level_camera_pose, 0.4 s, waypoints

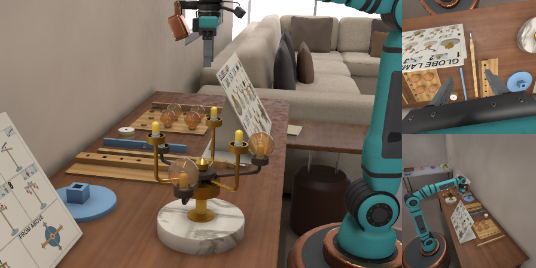R 25 230 1314, 1 100 -1, -9 -1 -100, 73. Base. Camera 537, 1 32 95, 100 -2 0
R506558578501600499491499400073 B500500500

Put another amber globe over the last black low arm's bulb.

R494558618500600500489500401073
